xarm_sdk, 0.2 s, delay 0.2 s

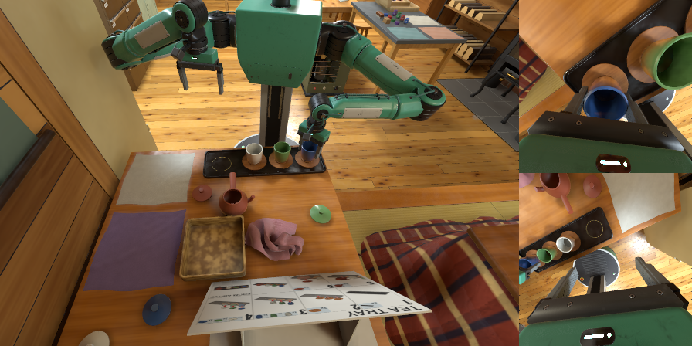R 461 -197 313, 0 0 -100, 0 -100 0, 110. L 418 195 58, -1 0 -100, -50 -87 0, 66. Base. Camera 1134 102 725, -64 -10 -76, -17 98 2
right.set_servo_cartesian([460.8, -196.8, 313.5, 180.0, 0.1, 0.0])
right.set_gripper_position(850)
left.set_servo_cartesian([417.8, 194.8, 58.1, 179.7, 0.4, -29.7])
left.set_gripper_position(509)
base.move(0.0, 0.0, 0.0)

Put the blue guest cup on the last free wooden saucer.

right.set_servo_cartesian([460.6, -196.7, 313.5, 180.0, 0.0, 0.0])
left.set_servo_cartesian([418.1, 194.4, 55.8, 179.7, 0.4, -29.7])
left.set_gripper_position(309)
